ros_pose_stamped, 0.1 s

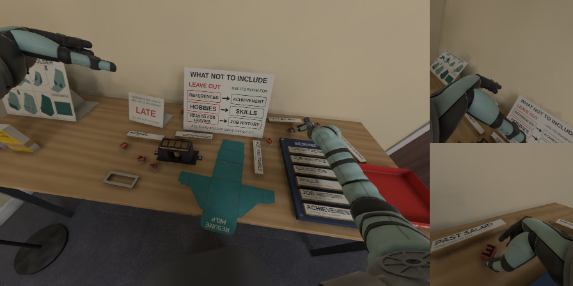R 612 -556 838, 64 30 -71, 43 -90 0, 24, tips 13 14 105, 13 64 105, 5 37 62. L 439 118 1257, 54 -76 -36, -82 -57 -4, 81, tips 13 10 103, 18 -89 104, 3 -89 105. Base. Camera 153 -18 1343, 64 -15 -75, -19 -98 3
right_pose: {position: {x: 0.6122, y: -0.5557, z: 0.8383}, orientation: {x: -0.902, y: -0.203, z: -0.372, w: 0.084}}
right_gripper: {position: 0.0239}
right_thumb: {thumb_x: 0.0128, thumb_y: 0.0140, thumb_z: 0.1047}
right_index: {index_x: 0.0125, index_y: 0.0643, index_z: 0.1050}
right_middle: {middle_x: 0.0051, middle_y: 0.0366, middle_z: 0.0625}
left_pose: {position: {x: 0.4394, y: 0.1175, z: 1.2569}, orientation: {x: 0.727, y: -0.393, z: 0.506, w: 0.249}}
left_gripper: {position: 0.0806}
left_thumb: {thumb_x: 0.0127, thumb_y: 0.0103, thumb_z: 0.1033}
left_index: {index_x: 0.0178, index_y: -0.0890, index_z: 0.1043}
left_middle: {middle_x: 0.0034, middle_y: -0.0895, middle_z: 0.1053}
base: {forward: 0.0000, left: 0.0000, turn_left: 0.000}

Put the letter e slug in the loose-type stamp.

right_pose: {position: {x: 0.6221, y: -0.5512, z: 0.8275}, orientation: {x: -0.902, y: -0.204, z: -0.372, w: 0.083}}
right_gripper: {position: 0.0166}
right_thumb: {thumb_x: 0.0128, thumb_y: 0.0177, thumb_z: 0.1042}
right_index: {index_x: 0.0130, index_y: 0.0606, index_z: 0.1045}
right_middle: {middle_x: 0.0051, middle_y: 0.0366, middle_z: 0.0610}
left_pose: {position: {x: 0.4399, y: 0.1177, z: 1.2567}, orientation: {x: 0.726, y: -0.393, z: 0.506, w: 0.249}}
base: {forward: -0.0001, left: 0.0001, turn_left: 0.000}
